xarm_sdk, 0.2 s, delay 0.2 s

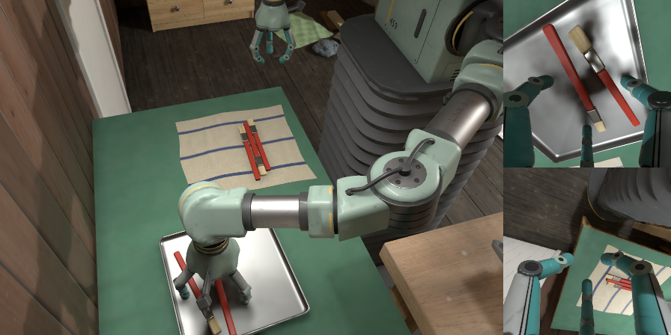R 354 -190 127, 1 5 -100, 13 99 5, 48, tips 0 -32 146, 28 16 147, -28 16 147. L 603 371 21, 0 0 -100, 98 21 0, 112, tips 0 64 147, 55 -32 147, -56 -32 147. Base. Camera 613 714 753, -14 -63 -76, -98 22 0
right.set_servo_cartesian([353.5, -189.9, 126.7, 177.1, 0.1, 172.7])
right.set_gripper_position(286)
right.move_thumb(0.0, -31.8, 146.4)
right.move_index(27.6, 16.0, 146.6)
right.move_middle(-27.6, 16.0, 146.6)
left.set_servo_cartesian([603.1, 370.8, 20.5, 179.9, 0.1, 102.1])
left.set_gripper_position(668)
left.move_thumb(0.0, 63.6, 146.7)
left.move_index(55.3, -31.6, 146.7)
left.move_middle(-55.7, -32.3, 146.9)
base.move(0.0, 0.0, 0.0)

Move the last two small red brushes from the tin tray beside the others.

right.set_servo_cartesian([353.6, -190.0, 126.7, 177.1, 0.1, 172.7])
right.set_gripper_position(289)
right.move_thumb(0.0, -32.0, 146.4)
right.move_index(27.2, 15.6, 146.1)
right.move_middle(-27.2, 15.6, 146.1)
left.set_servo_cartesian([602.7, 371.2, 17.6, 179.9, 0.1, 102.1])
left.set_gripper_position(610)
left.move_thumb(0.0, 59.6, 146.7)
left.move_index(50.0, -28.9, 146.7)
left.move_middle(-50.7, -29.7, 146.9)
base.move(0.1, 0.1, 0.0)
